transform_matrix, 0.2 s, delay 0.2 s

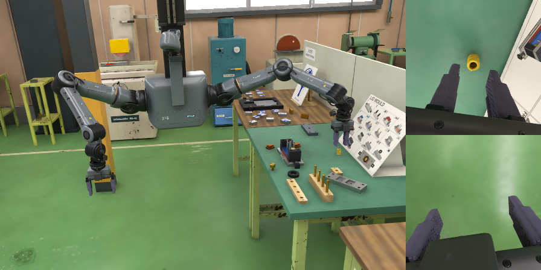R 363 -393 782, 0 0 -100, 0 -100 0, 94. L 318 788 886, 0 0 -100, 8 100 0, 38. Base. Camera 1799 -88 1574, -93 11 -36, 14 99 -4
right matrix: 1.000 0.000 0.000 0.363 0.000 -1.000 0.000 -0.393 0.000 0.000 -1.000 0.782; gripper: 0.094
left matrix: -0.997 0.080 0.001 0.318 0.080 0.997 0.000 0.788 -0.001 0.000 -1.000 0.886; gripper: 0.038
base: 0.000 0.000 0.000

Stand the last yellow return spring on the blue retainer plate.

left matrix: -0.997 0.080 0.000 0.318 0.080 0.997 0.001 0.787 0.000 0.001 -1.000 0.865
